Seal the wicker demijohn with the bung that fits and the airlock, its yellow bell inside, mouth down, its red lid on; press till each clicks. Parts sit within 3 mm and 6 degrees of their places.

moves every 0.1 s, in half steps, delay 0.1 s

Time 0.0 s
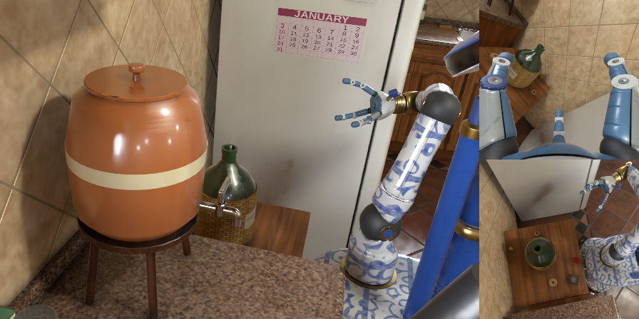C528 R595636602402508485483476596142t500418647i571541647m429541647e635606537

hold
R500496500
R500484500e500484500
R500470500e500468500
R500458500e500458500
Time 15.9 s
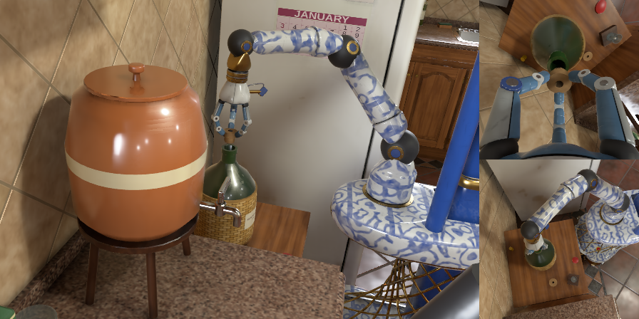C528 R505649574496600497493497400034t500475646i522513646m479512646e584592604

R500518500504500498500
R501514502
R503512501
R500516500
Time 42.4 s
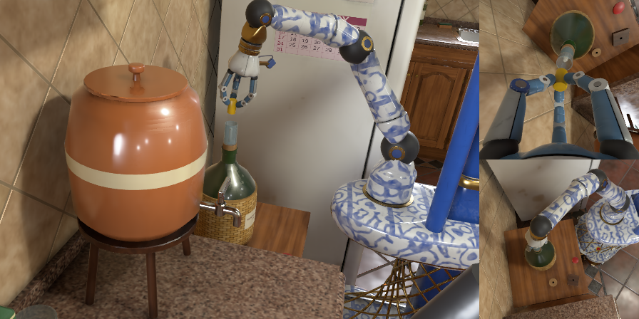C528 R506626574481598510505511401018t500485646i515509646m484510646e591586597

R500500500
hold
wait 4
R501506502498500496500
R500514504495500494500
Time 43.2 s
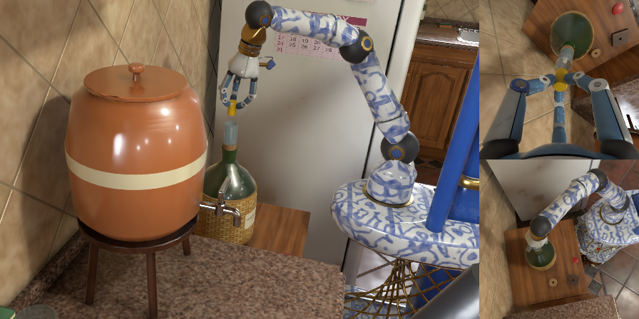C528 R506626574481598509505510401018t500485646i515509646m484510646e591586598

R500520504492500493500
R500520504493500494500
R501518502
R500516500499500498500
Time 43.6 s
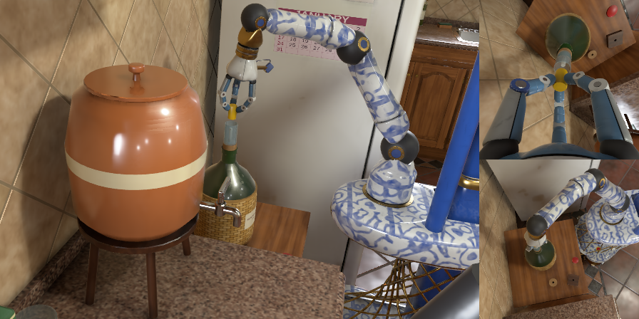C528 R506630575486599505505506400018t500485646i515509646m484509646e589587599

R500514500
R500514500
R500516500
R500520500
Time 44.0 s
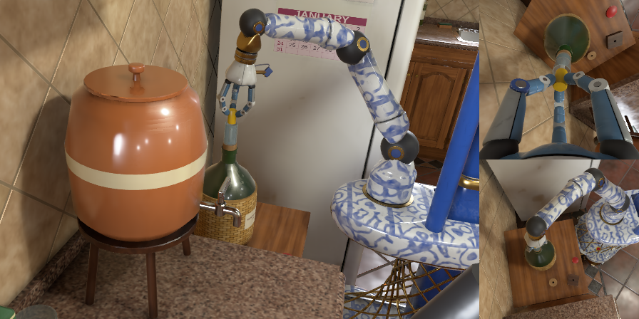C528 R506633575487599505505505400018t500485646i515509646m484509646e589587600

R500522500
R500520500
hold
R501502502
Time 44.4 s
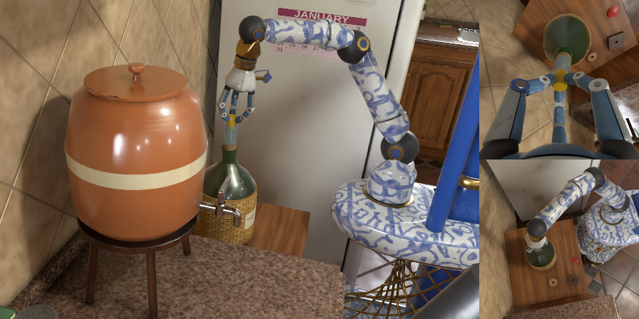C528 R506638575487599505505505400018t500485646i515509646m484509646e590587601

R501500502
hold
Rt500505498i491496496m509496496
Rt500502500i497499499m503499499
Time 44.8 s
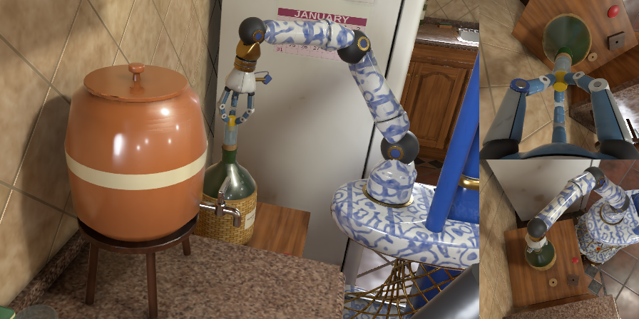C528 R506638575487599505505505400018t500485646i515509646m484510646e590587601

R500498500t500499500i501500500m499500500
Rt500499500i501501500m499501500
Rt500498500i501501500m498501500
Rt500498500i502501500m498501500
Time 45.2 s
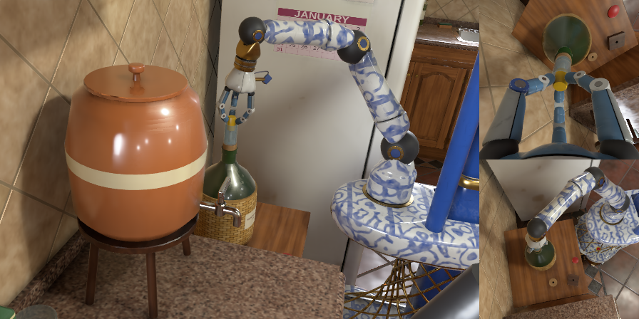C528 R506638575487599505505505400022t500483647i517510647m482510646e590587601

Rt500493500i504503500m495503500
Rt500489500i508505500m492504500
Rt500490500i507504500m494503500
hold
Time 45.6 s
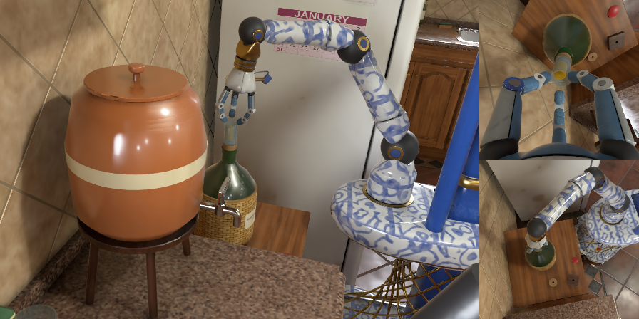C528 R506638575487599505505505400036t500475647i522513647m477513646e590587601

hold
hold
hold
R500496500
R500490500
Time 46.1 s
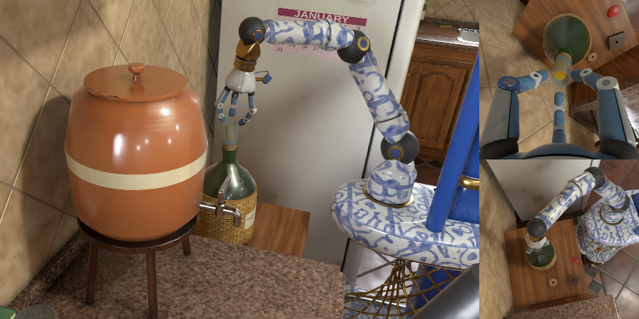C528 R506638575487599505505505400042t500471647i525515647m475515646e590587601

R500484500
R500484500
R502490499
hold
